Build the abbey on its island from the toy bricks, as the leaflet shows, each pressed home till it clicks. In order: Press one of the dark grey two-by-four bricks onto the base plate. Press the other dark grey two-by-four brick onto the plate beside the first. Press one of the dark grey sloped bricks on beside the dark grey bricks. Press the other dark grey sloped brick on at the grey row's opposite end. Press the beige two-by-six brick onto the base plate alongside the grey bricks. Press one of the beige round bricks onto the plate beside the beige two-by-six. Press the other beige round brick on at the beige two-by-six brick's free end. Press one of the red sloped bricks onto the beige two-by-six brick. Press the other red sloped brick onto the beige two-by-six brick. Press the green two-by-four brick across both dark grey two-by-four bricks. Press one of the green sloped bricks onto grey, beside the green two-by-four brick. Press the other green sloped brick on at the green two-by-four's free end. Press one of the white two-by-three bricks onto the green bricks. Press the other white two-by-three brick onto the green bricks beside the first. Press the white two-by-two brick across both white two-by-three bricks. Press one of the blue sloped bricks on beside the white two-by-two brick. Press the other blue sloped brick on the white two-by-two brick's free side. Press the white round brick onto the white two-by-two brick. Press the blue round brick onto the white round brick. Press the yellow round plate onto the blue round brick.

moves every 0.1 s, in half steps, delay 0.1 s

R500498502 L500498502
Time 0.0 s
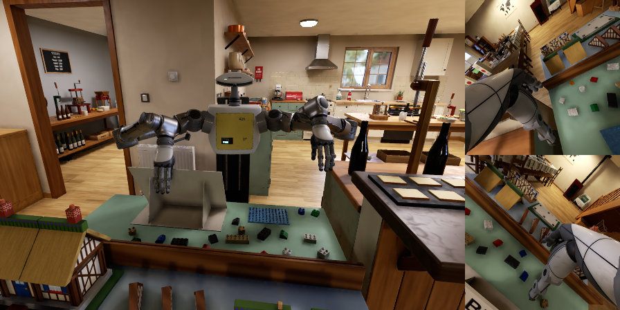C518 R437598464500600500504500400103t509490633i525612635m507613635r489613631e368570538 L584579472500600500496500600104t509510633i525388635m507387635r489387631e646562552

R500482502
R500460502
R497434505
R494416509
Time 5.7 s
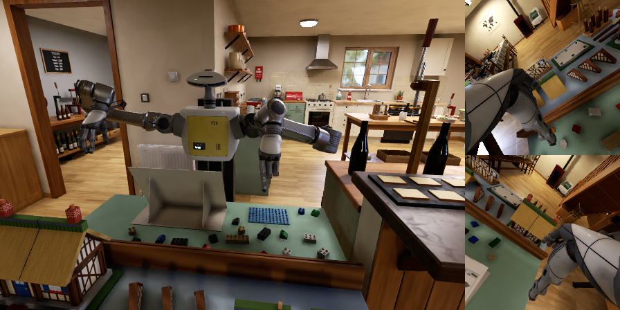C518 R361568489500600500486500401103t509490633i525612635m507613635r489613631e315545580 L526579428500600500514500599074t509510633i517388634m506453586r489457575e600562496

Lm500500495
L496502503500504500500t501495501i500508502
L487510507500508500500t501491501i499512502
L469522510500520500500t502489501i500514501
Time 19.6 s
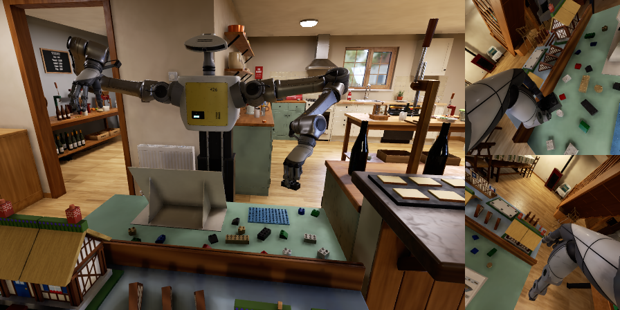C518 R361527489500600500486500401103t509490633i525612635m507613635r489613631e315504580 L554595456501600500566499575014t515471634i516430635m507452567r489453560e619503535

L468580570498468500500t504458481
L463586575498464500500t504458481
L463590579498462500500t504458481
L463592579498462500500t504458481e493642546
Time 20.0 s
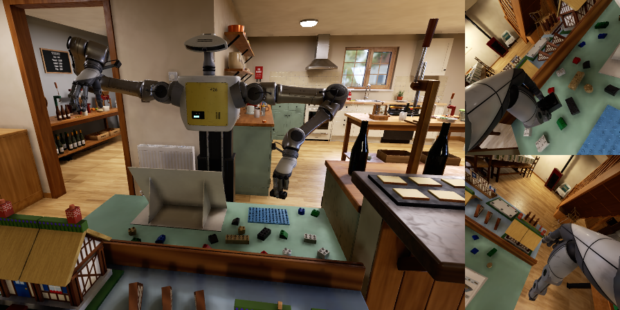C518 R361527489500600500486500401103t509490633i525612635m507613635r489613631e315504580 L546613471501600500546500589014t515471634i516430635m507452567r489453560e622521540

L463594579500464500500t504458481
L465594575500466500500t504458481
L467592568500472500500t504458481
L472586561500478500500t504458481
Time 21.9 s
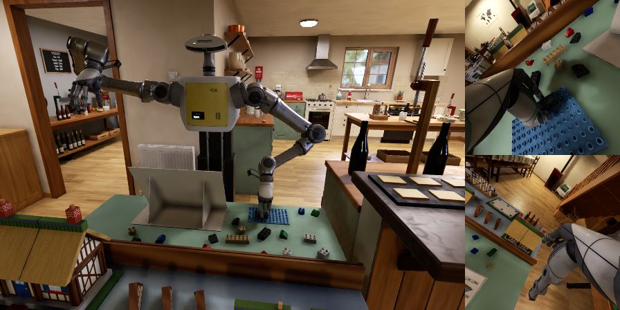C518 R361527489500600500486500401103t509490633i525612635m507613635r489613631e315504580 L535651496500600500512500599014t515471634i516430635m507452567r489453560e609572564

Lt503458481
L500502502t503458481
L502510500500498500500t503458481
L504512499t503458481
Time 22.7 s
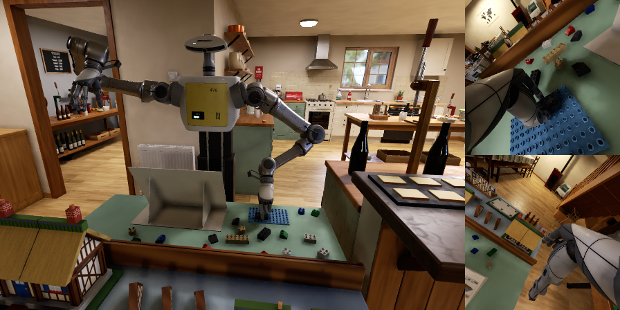C518 R361527490500600500486500401103t509490633i525612635m507613635r489613631e315504580 L535653495500600500511500599014t515471634i516430635m507452567r489453560e609572564

L497502507t503458481
L502502510t503458481
L506502507t503459481i509543477
L509502502t503459481
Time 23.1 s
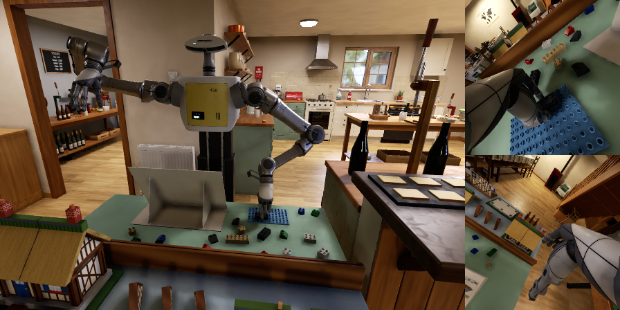C518 R361527489500600500486500401103t509490633i525612635m507613635r489613631e315504580 L535653496500600500511500599013t515470634i516429635m507452567r489453560e608573565

L505504497t503459481
L501506496t503459481
L500512498t503458481
L498520502t503458481i508542478
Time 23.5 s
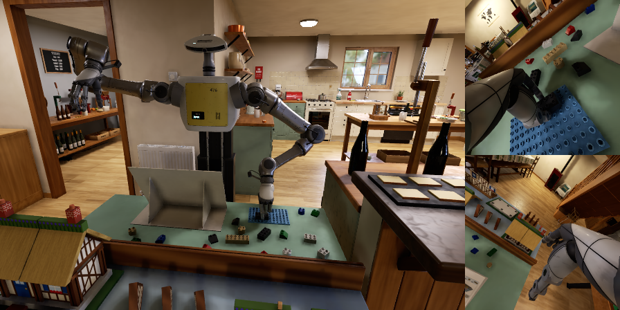C518 R361527490500600500486500401103t509490633i525612635m507613635r489613631e315504580 L536653495500600500511500599014t515471634i516430635m507452567r489453560e609572565

L498526502t503457481
L500530502t505457481
Lt505457481
L500532502t505457481
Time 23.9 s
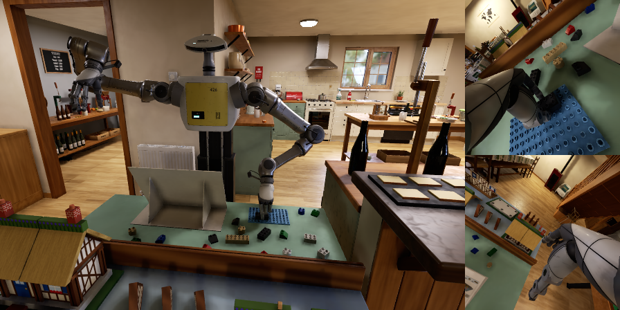C518 R361527490500600500486500401103t509490633i525612635m507613635r489613631e315504580 L536653495500600500511500599014t515471634i517430635m507452567r489453560e608573565

Lt505458481
Lt505457481
L500528502t503473491i505527490
L501518504t500495499i500505499e496506503
L499510504t500501500i499499500
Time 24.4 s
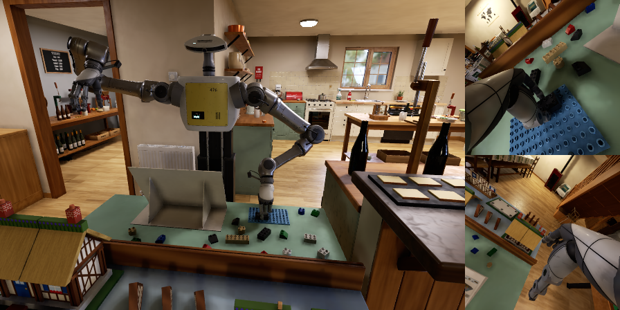C518 R361527490500600500486500401103t509490633i525612635m507613635r489613631e315504580 L536653495501600500510500599014t515471633i521430635m507452567r489453560e608573564

L498506502i496499500
L501502504
L503496504t500499500i499498500
L503484505t500503500i500495500
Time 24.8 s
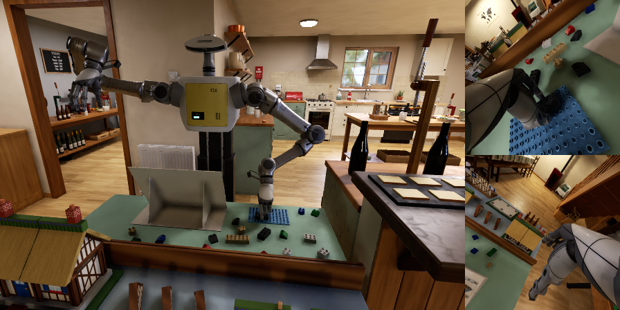C518 R361527489500600500486500401103t509490633i525612635m507613635r489613631e315504580 L535653495500600500511500599018t515474634i517429635m507452567r489453560e609573564

L502462508t499506500i499492500m500501505r500502504
L501454516t499505500i499492500m500502508r500501505
L502470530t500502500i500496500m500501509r500501506
L502494536i500500501m500500507r500501506e504488520
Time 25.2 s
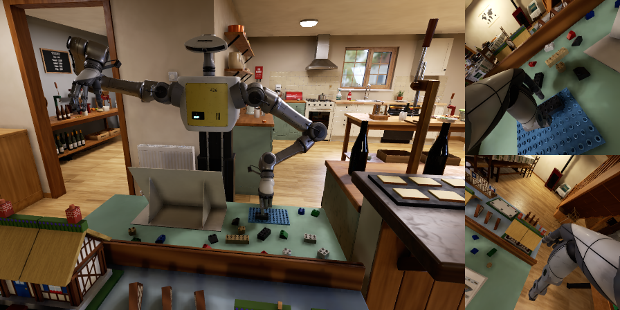C518 R361527489500600500486500401103t509490633i525612635m507613635r489613631e315504580 L536646497500600500511500599026t514479634i516420635m507454573r489454564e611569565

L502512528t500499500i500501500m500499505r500501505e499500516
L503526516i500501500r500502504e494510511
L502536510e490516510
L502536508m500500501
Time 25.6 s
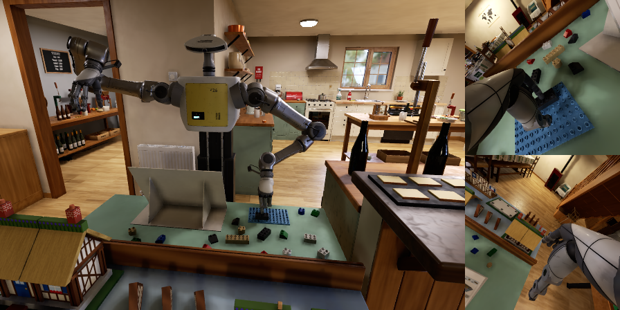C518 R361527490500600500486500401103t509490633i525612635m507613635r489613631e315504580 L536649502500600499511501599024t514478634i516422635m507453579r489456570e611569569

L502544512
L505546513
L505546513
L504534509
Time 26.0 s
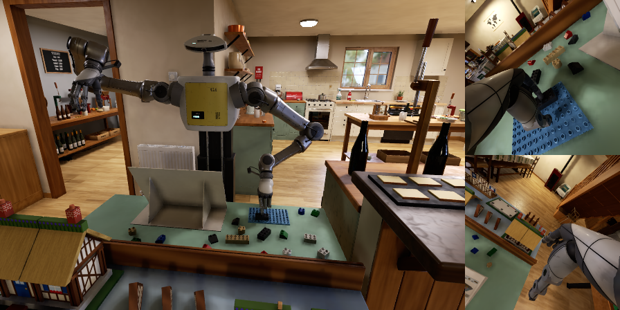C518 R360527490500600500486500401103t509490633i525612635m507613635r489613631e315504580 L536650502500600495511505599025t514478634i515421634m507453580r489457571e610570572

L504502497502500500500t500502500i502496503
hold
Li501496502
hold
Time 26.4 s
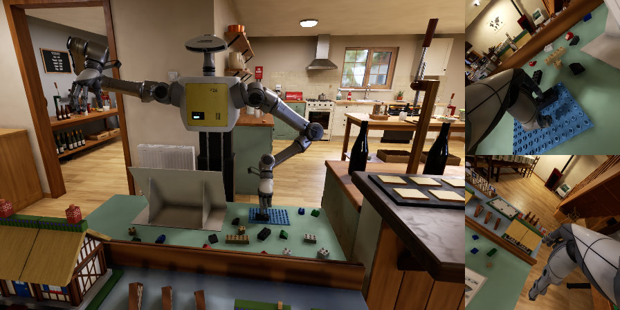C518 R361527489500600500486500401103t509490633i525612635m507613635r489613631e315504580 L536650502500600493511507599027t514479634i517420636m507453580r489457571e609571574

hold
L502496498510498500500t500501500i500496500
L500484492516494501500t499503500i500493499
L501468473512480499500
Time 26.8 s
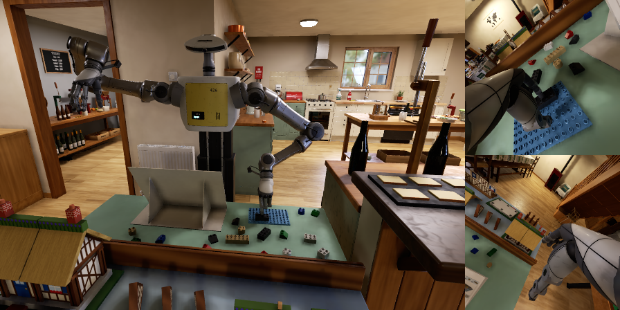C518 R361527490500600500486500401103t509490633i525612635m507613635r489613631e315504580 L536649502500600498510502600029t514480634i517417636m507453580r489457571e610570572

L499458457506464501500e481528467
L497464437502444500500i500501500e456564464
L498474421500428500500e425594454
L498486415500422498500i500503500e405608446
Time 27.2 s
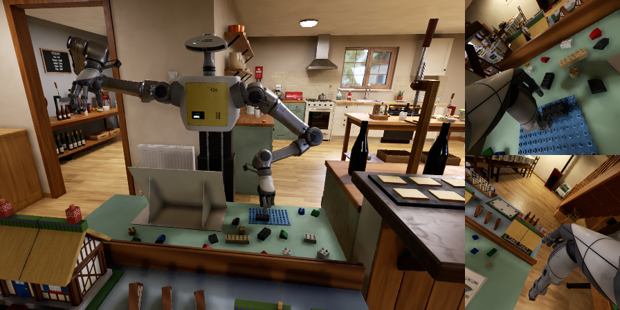C518 R361527489500600500486500401103t509490633i525612635m507613635r489613631e315504580 L536642491499600502478498598033t513483634i517413636m507453580r489457571e606576565

L496494413500422498500e393602437
L496504413500426498500e389588429
L497512417500434498500e397566428
L499524437500454498500
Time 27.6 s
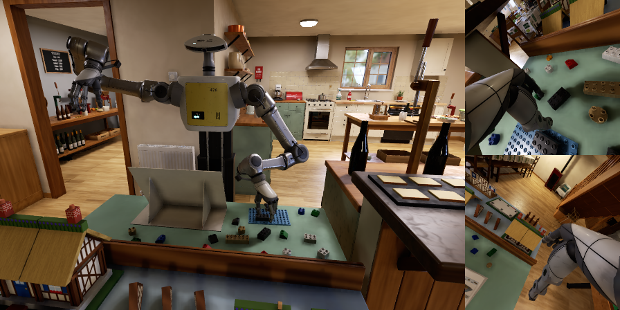C518 R361527489500600500486500401103t509490633i525612635m507613635r489613631e315504580 L535642472498600501431497572032t513483634i517416635m507453580r489457571e585596553

L500532461500476498500
L502530481498490498500
L503522495
hold
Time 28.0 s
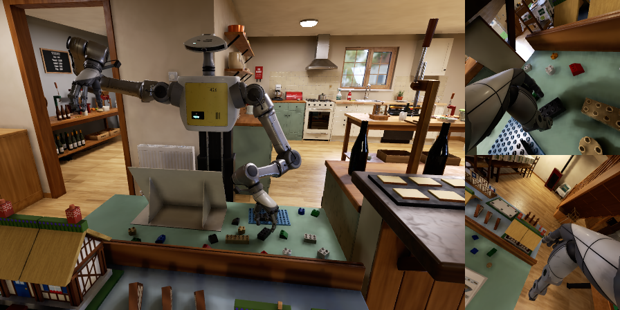C518 R361527489500600500486500401103t509490633i525612635m507613635r489613631e315504580 L534648465498600501420498560032t513483634i517416635m507453580r489457571e574602545

L502504502
hold
hold
hold
hold
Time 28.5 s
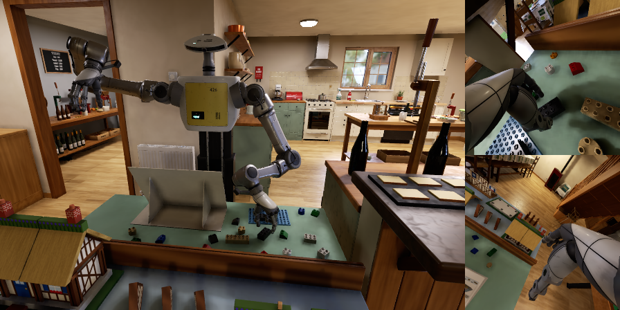C518 R361527489500600500486500401103t509490633i525612635m507613635r489613631e315504580 L534649465498600500420498560032t513483634i517416635m507453580r489457571e574602546

hold
L503500504
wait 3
L500506502500500498500t500498500i499503500
L500514502499500496500t500497500i499505500
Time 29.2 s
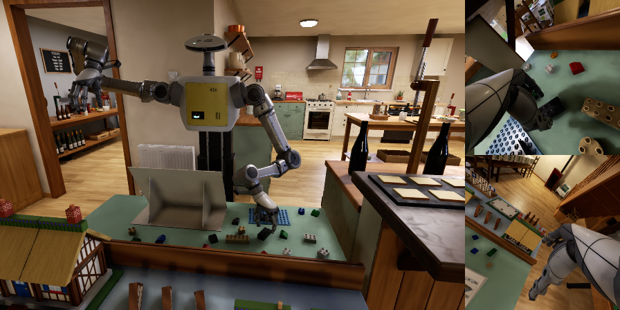C518 R361527489500600500486500401103t509490633i525612635m507613635r489613631e315504580 L535649465498600500420499560032t513483634i517416635m507453580r489457571e574602546

L500520502i500505500
L500522502t500497500i500505500
L500518502t500497500i500505500
L502510502t501497500i500505500
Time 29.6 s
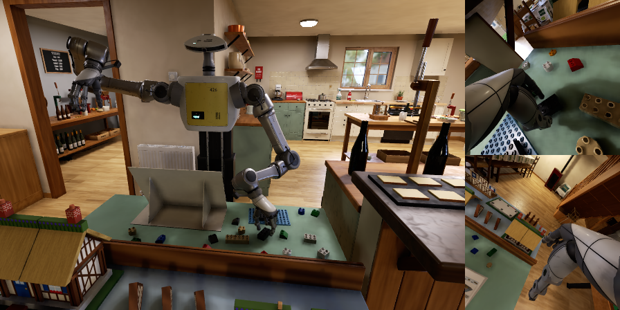C518 R361527489500600500486500401103t509490633i525612635m507613635r489613631e315504580 L534653465500600500420500560026t514479634i516422636m507453580r489457571e573603546

Lt501497500i500505500
Lt501497501i500506500
Lt501497501i500506500
Lt501496500i500506500
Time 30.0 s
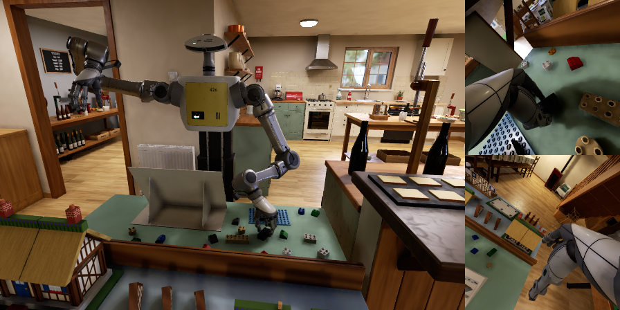C518 R361527489500600500486500401103t509490633i525612635m507613635r489613631e315504580 L534654465500600500420500560019t514476634i516428636m507453580r489457571e573603547

Lt501494500i500506500
Lt501490498i501509497
Lt502474492i504525490m500500497r500499498
Lt505459483i508538480r500500497
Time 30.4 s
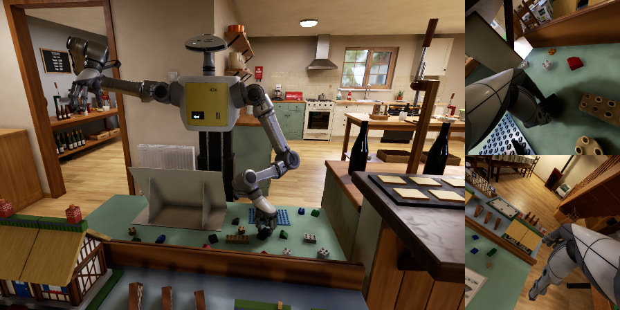C518 R361527489500600500486500401103t509490633i525612635m507613635r489613631e315504580 L534654465500600500420500560016t515474635i516431636m507453580r489457571e573603547

L500498502t505456480i508541478m500500496r500500497
L500488502500504500500t505456481m500500497r500500497e509494494
L505476505500510500500t505457481i509542478m500500497r500500497e522488497
L516462519500528500500t505458481i508542477m500500497r500500497e554470513
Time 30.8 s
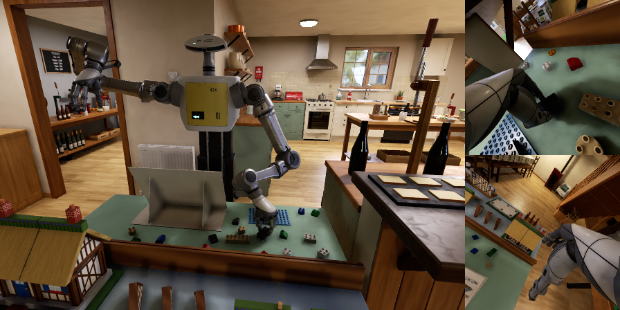C518 R361527489500600500486500401103t509490633i525612635m507613635r489613631e315504580 L534653465500600500421500562014t515472634i517431635m507453576r489456567e573603546

L526452537500548500500t505457481m500500497r500499497e589448533
L536454554500566500500t505458481m500500497r500499497e619418549
L542464563500576500500t505458481i509543477m500500497r500499497e630390557
L545474568500580502500t505458481m500500497r500499497e630364557
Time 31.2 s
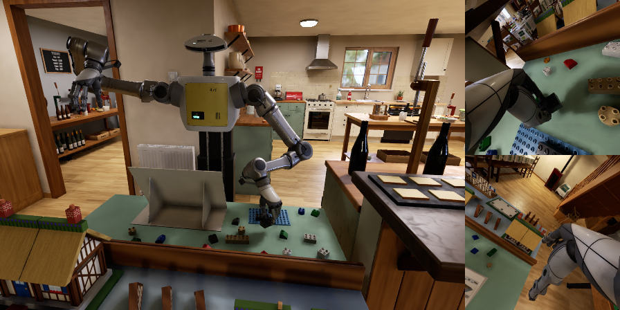C518 R361527489500600500486500401103t509490633i525612635m507613635r489613631e315504580 L540644473501600500450501586014t515471634i516431635m507453572r489455563e590592552

L545482570500580502500t505458481m500500497e615350552
L545496570500572502500t505458481m500499497r500499499e589358547
L543512567500560502500t505458481r500499499e559386539
L528532547500536502500t504458481
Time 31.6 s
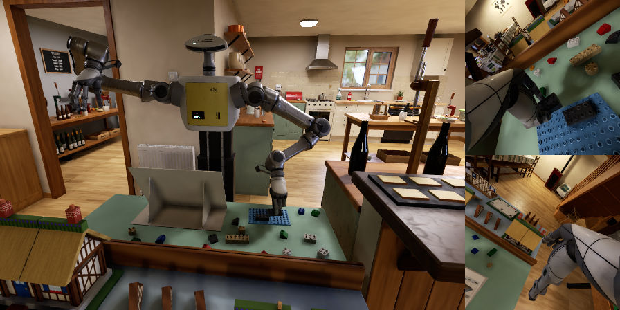C518 R361527489500600500486500401103t509490633i525612635m507613635r489613631e315504580 L549642487501600500502500600014t515471634i516431635m507452568r489454561e614564563

L515546523500514502500t504458481
L506542507t504458481
L502526502t504458481
L500512502t504458481
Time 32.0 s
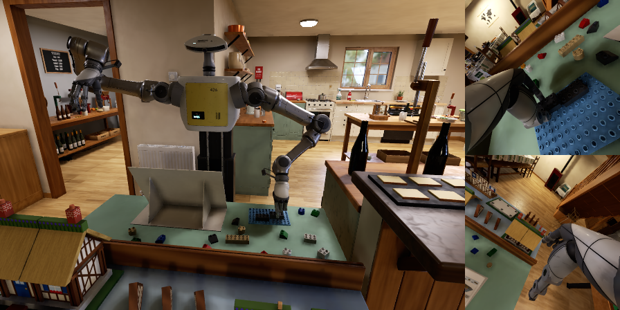C518 R361527489500600500486500401103t509490633i525612635m507613635r489613631e315504580 L552650492501600500513500599014t515471634i516430635m507452568r489454560e616559568

Lt504458481
Lt504458481
Lt504458481
Lt504458481
Lt504458481
L500498500t504458481
Lt504458481
Lt504458481
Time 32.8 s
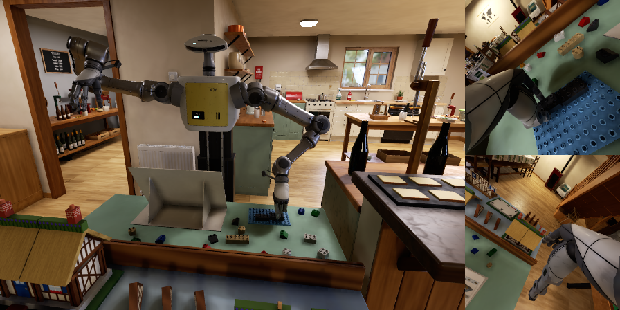C518 R361527489500600500486500401103t509490633i525612635m507613635r489613631e315504580 L552651492500600500512500599014t515471634i516430635m507452568r489454560e615561568

Lt504458481
Lt504458481
Lt504458481
L500500500t504458481
L498504500500498502500t504458481
L496506499500496502500t503458481
L498506498t503458481
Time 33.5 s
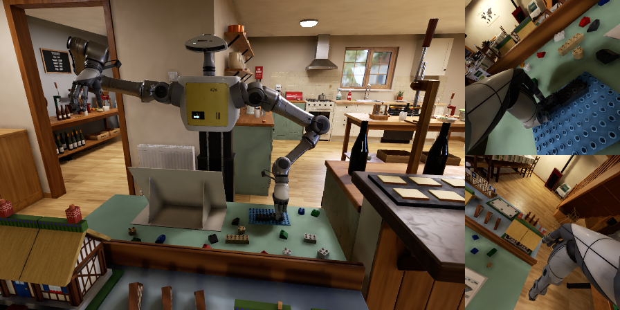C518 R361527489500600500486500401103t509490633i525612635m507613635r489613631e315504580 L552651492500600500511500599014t515471634i516431635m507452568r489454560e615561568

L498504502t503458481
L500502510t503458481
L500502508t503459481i509544476
L500502498t503459482
